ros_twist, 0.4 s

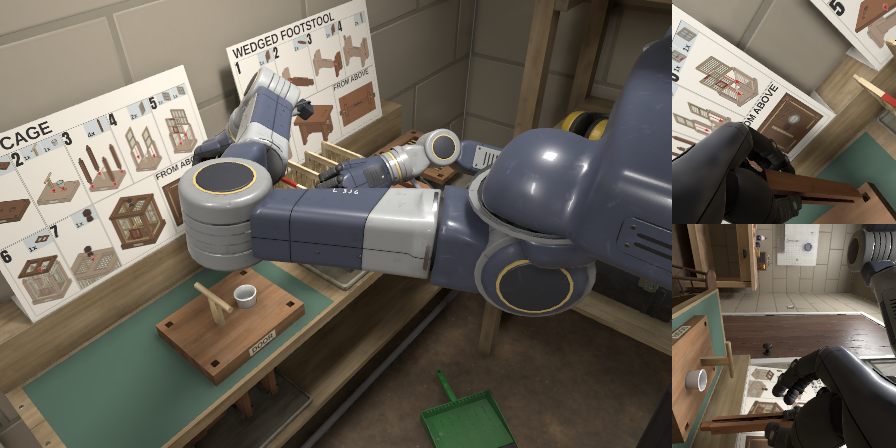R 512 103 195, 73 46 -50, -29 88 38, 26, tips 15 27 124, 24 67 126, 6 67 125, -10 40 66, -22 39 60. L 646 198 222, 1 26 -97, -100 -1 -2, 16, tips 15 -31 124, 21 -62 126, 4 -62 126, -13 -56 122, -28 -58 109. Base. Camera -68 610 751, 58 -54 -61, -72 -70 -5

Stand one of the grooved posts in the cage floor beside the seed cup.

right_twist: {linear: {x: 0.000, y: -0.001, z: 0.001}, angular: {x: 0.00, y: 0.00, z: 0.00}}
right_gripper: {position: 0.026}
right_thumb: {thumb_x: 0.000, thumb_y: 0.000, thumb_z: 0.000}
right_index: {index_x: 0.000, index_y: 0.000, index_z: 0.000}
right_middle: {middle_x: 0.000, middle_y: 0.000, middle_z: 0.000}
right_ring: {ring_x: 0.000, ring_y: 0.000, ring_z: 0.000}
right_little: {little_x: 0.000, little_y: 0.000, little_z: 0.000}
left_twist: {linear: {x: -0.001, y: 0.001, z: -0.026}, angular: {x: 0.00, y: 0.00, z: 0.00}}
left_gripper: {position: 0.001}
left_thumb: {thumb_x: 0.000, thumb_y: 0.000, thumb_z: 0.000}
left_index: {index_x: 0.000, index_y: 0.000, index_z: 0.000}
left_middle: {middle_x: 0.000, middle_y: 0.000, middle_z: 0.000}
left_ring: {ring_x: 0.000, ring_y: 0.000, ring_z: 0.000}
left_little: {little_x: 0.000, little_y: 0.000, little_z: 0.000}
cmd_vel: {linear: {x: 0.000, y: 0.000}, angular: {z: 0.000}}
